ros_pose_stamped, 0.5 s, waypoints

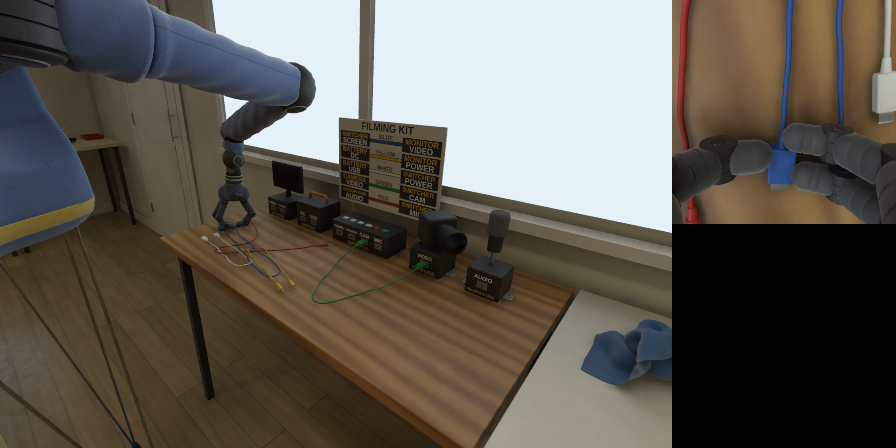R 767 57 4, -8 7 -99, -78 62 11, 10, tips 0 -20 158, 15 8 159, -15 17 159. Base. Camera -228 -840 540, 84 39 -38, 42 -91 -1
pose: {position: {x: 0.7672, y: 0.0567, z: 0.0036}, orientation: {x: 0.436, y: -0.899, z: -0.049, w: 0.021}}
gripper: {position: 0.0103}
thumb: {thumb_x: 0.0000, thumb_y: -0.0202, thumb_z: 0.1576}
index: {index_x: 0.0152, index_y: 0.0083, index_z: 0.1593}
middle: {middle_x: -0.0152, middle_y: 0.0169, middle_z: 0.1594}
base: {forward: 0.0000, left: 0.0000, turn_left: 0.000}

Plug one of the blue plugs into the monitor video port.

pose: {position: {x: 0.7978, y: 0.0447, z: 0.0707}, orientation: {x: 0.230, y: -0.971, z: -0.052, w: -0.041}}
gripper: {position: 0.0000}
thumb: {thumb_x: 0.0000, thumb_y: -0.0042, thumb_z: 0.1496}
index: {index_x: 0.0152, index_y: -0.0047, index_z: 0.1523}
middle: {middle_x: -0.0152, middle_y: 0.0029, middle_z: 0.1534}
base: {forward: 0.0000, left: -0.0001, turn_left: -0.001}
